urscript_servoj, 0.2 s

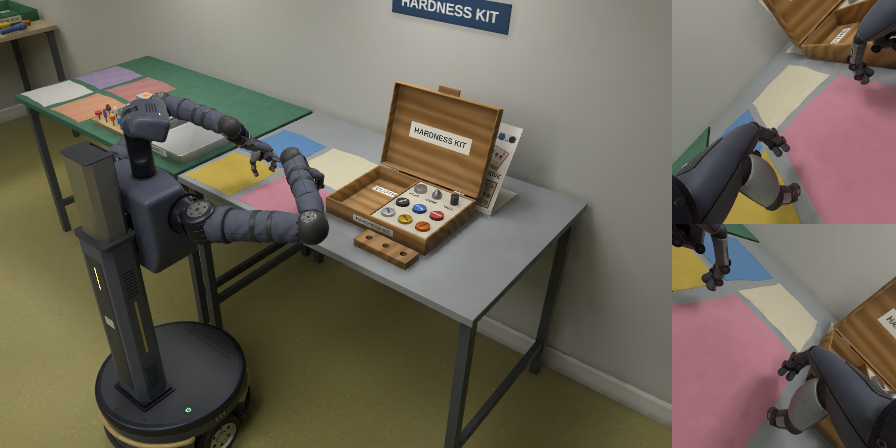R joints 105 69 -88 124 76 -73 48, 492 -248 50, 2 0 -100, 98 19 2, 48, tips 15 16 124, 24 78 126, 6 78 125, -10 40 67, -21 39 60. L joints 113 20 -95 108 75 -77 78, 502 -31 70, 2 0 -100, -97 23 -2, 47, tips 15 -16 124, 23 -78 126, 6 -78 125, -10 -40 66, -22 -39 60. Torso joints 448. Base. Camera -839 -1489 1123, 64 54 -55, 64 -77 -1
servoj([1.8369, 1.1985, -1.5419, 2.1627, 1.3270, -1.2791, 0.8299]) # right
rq_move(129) # right
set_thumb([0.015, 0.016, 0.124]) # right
set_index([0.024, 0.078, 0.126]) # right
set_middle([0.006, 0.078, 0.125]) # right
set_ring([-0.010, 0.040, 0.067]) # right
set_little([-0.021, 0.039, 0.060]) # right
servoj([1.9799, 0.3455, -1.6515, 1.8796, 1.3036, -1.3424, 1.3662]) # left
rq_move(129) # left
set_thumb([0.015, -0.016, 0.124]) # left
set_index([0.023, -0.078, 0.126]) # left
set_middle([0.006, -0.078, 0.125]) # left
set_ring([-0.010, -0.040, 0.066]) # left
set_little([-0.022, -0.039, 0.060]) # left
set_torso([0.448])
set_base([0.000, 0.000, 0.0000])

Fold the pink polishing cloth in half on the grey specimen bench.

servoj([1.7968, 1.2109, -1.5579, 2.1803, 1.2793, -1.2450, 0.8454]) # right
rq_move(128) # right
set_thumb([0.015, 0.015, 0.124]) # right
set_ring([-0.010, 0.040, 0.066]) # right
servoj([1.9304, 0.3375, -1.6837, 1.9053, 1.2316, -1.3213, 1.4145]) # left
set_thumb([0.015, -0.015, 0.124]) # left
set_little([-0.021, -0.039, 0.060]) # left
set_base([0.000, 0.000, -0.0003])
